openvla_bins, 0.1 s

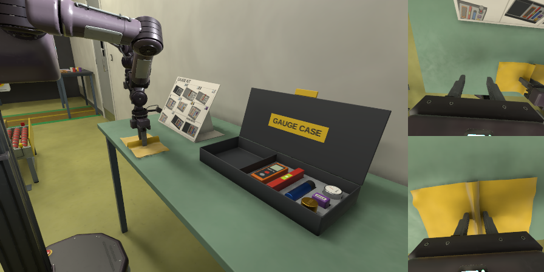R -284 28 1029, 0 93 36, 56 30 -78, 32. L -371 -179 1185, 0 93 36, 57 29 -77, 50. Base. Camera 1229, 1 -93 -36

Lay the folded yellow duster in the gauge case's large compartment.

128 128 128 128 128 128 50 128 128 128 128 128 128 115 128 128 128
